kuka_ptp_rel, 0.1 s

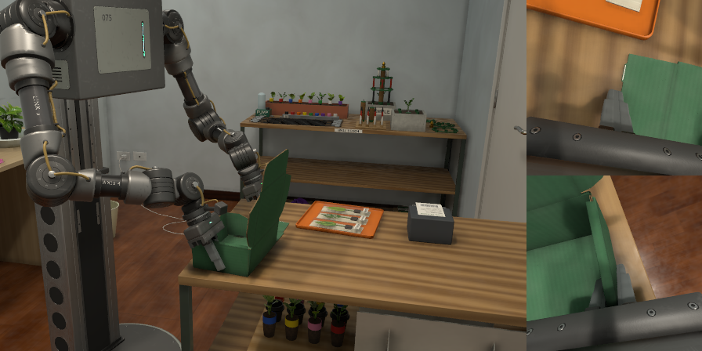R joints 23 20 -57 90 -20 -66 72, 500 -114 783, 47 5 -88, 11 -99 1, 9. L joints 2 29 -32 101 -19 -67 65, 446 269 775, 44 6 -90, 13 -99 0, 0. Torso joints 866. Base. Camera 1110 -1117 1350, -43 86 -28, 89 45 2

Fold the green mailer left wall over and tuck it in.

R: GRIP(8.1)
L: PTP_REL {A1 -0.23, A2 -0.27, A3 0.96, A4 0.73, A5 -1.11, A6 -0.70, A7 0.23}
